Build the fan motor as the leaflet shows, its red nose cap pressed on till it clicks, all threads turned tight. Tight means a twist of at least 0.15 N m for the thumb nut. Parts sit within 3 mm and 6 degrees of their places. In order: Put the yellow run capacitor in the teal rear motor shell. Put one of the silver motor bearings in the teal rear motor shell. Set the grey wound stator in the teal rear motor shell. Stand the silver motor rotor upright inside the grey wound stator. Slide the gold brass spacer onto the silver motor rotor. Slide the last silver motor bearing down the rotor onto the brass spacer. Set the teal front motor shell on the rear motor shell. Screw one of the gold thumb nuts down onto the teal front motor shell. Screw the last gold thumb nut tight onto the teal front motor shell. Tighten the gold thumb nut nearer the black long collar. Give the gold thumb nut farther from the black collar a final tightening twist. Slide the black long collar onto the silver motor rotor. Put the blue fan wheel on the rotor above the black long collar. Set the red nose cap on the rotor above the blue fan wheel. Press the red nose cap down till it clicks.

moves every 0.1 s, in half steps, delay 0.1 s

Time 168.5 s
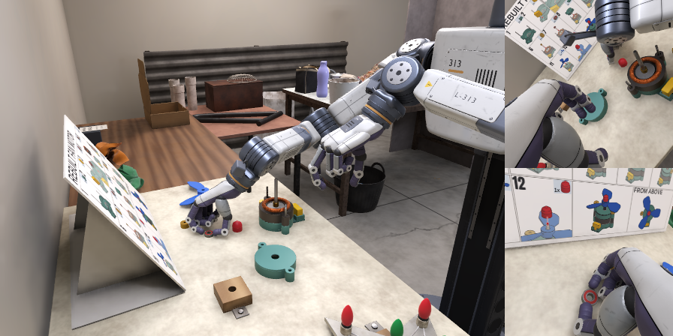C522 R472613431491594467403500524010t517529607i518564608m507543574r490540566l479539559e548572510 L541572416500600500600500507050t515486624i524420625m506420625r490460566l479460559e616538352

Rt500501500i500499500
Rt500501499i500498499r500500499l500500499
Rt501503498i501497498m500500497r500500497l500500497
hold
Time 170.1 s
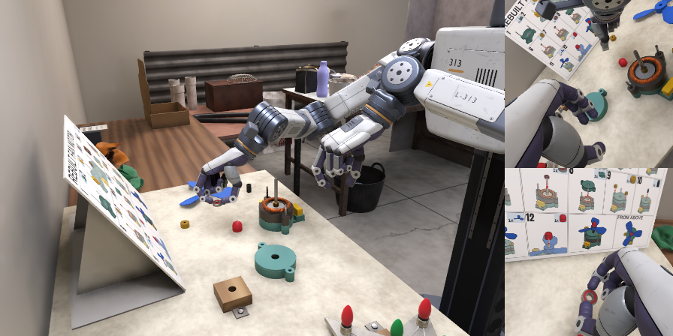C522 R479592434494594466401499515008t518530607i518562608m507544565r490541558l478541552e545568518 L541572416500600500600500507030t515477624i524432625m506431625r490460566l479460559e616538352

R566464528500464500500 Lt500496500i500505500m500505500
R570464529500464500500 Lt500496500i500505500m500505500
R571466531499464498500 Lt500496500i500505500m500505500
R570466529499464498500 Lt500496500i500505500m500505500
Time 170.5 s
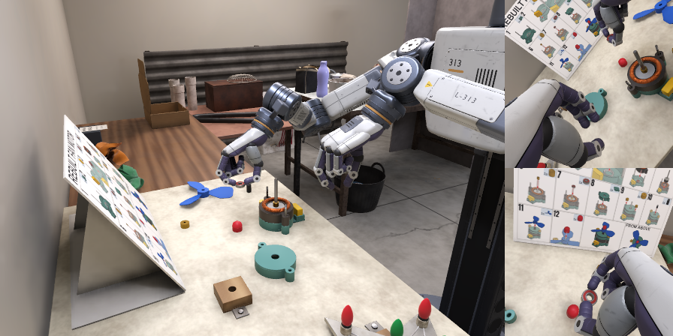C522 R493584439502594465401498490008t518530607i518562608m507544564r490541558l478541552e546569532 L541572416500600500600500507019t515472624i524438625m506438625r490460566l479460559e616538352

R567468529500464500500e504488557 Lt500496500i500504500m500504500
R562478526500468500500e505488551 Lt500495500m500503500
R543500519500478500500 Lt500495500
R523522509499488498500 Lt500495500
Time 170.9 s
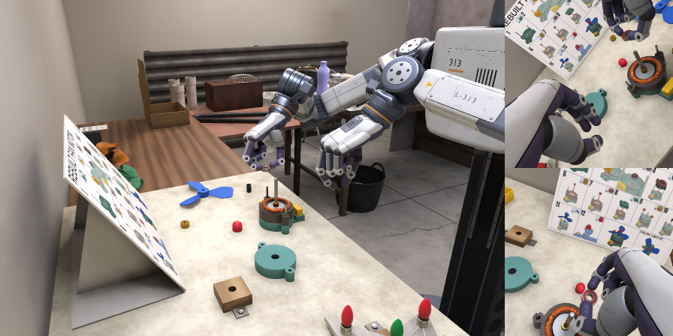C522 R508578446510594467406498465008t518530607i518562608m507544564r490541558l478541552e547567544 L541572416500600500600500507009t515467624i524443625m506443625r490460566l479460559e616538352

R510522502 Lt500496499i499503499m500502499
Lt499500500i499500500m500501500
Lt499500500m500499500
hold
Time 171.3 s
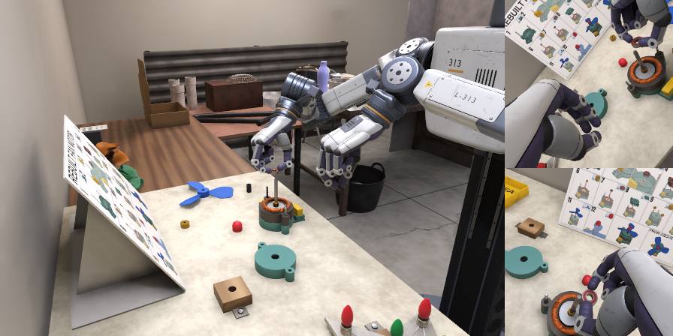C522 R511581447512594467408498460008t518530607i518562608m507544564r490541558l478541552e549569547 L541572416500600500600500507003t515463624i523445625m506445625r490460566l479460559e616538352

Lt500499500m500499500
R500502497
R502504493
R504504489
R505504490497500500500
